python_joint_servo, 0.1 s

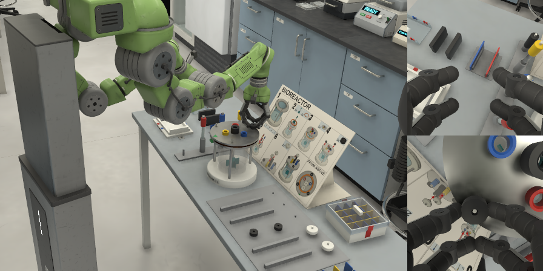R joints -18 31 41 29 44 -125 -70, 618 -21 190, 0 0 -100, -66 75 0, 20, tips 18 -18 147, 18 18 147, -18 6 142, -18 -6 143. L joints -3 -38 66 90 16 -94 134, 535 225 247, 64 17 -75, 25 -97 0, 32, tips 18 24 147, 18 -24 147, -18 -25 147, -18 24 147. Torso joints 785. Base. Camera -481 -1223 1033, 51 71 -49, 82 -57 3
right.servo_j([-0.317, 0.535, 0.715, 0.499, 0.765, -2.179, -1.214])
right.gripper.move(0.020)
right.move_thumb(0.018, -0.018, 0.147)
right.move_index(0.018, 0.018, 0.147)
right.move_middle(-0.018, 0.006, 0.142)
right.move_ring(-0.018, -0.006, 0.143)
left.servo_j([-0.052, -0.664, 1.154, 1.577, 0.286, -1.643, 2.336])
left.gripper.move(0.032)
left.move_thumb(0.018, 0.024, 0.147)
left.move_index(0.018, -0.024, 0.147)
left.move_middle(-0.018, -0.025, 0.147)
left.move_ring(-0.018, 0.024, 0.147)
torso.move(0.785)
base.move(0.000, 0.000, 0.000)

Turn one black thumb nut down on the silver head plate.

right.servo_j([-0.303, 0.528, 0.734, 0.474, 0.741, -2.148, -0.714])
right.gripper.move(0.005)
right.move_thumb(0.018, -0.005, 0.142)
right.move_index(0.018, -0.001, 0.140)
right.move_middle(-0.018, 0.000, 0.140)
right.move_ring(-0.018, -0.002, 0.141)
left.servo_j([-0.052, -0.665, 1.147, 1.577, 0.281, -1.633, 2.334])
left.move_middle(-0.018, -0.024, 0.147)
torso.move(0.788)
